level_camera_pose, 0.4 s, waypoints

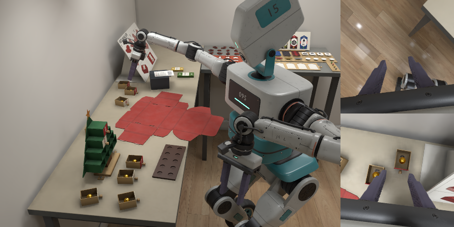R -252 766 1760, -33 94 4, 12 0 99, 56. L 177 766 777, -12 98 -12, -70 0 71, 57. Base. Camera 1649, -1 50 86, 100 3 0
R437691690467594504512500599056 L544691444488598488430500571057 B500500500

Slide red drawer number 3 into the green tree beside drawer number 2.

R434696693466594505514500599056 L544692444
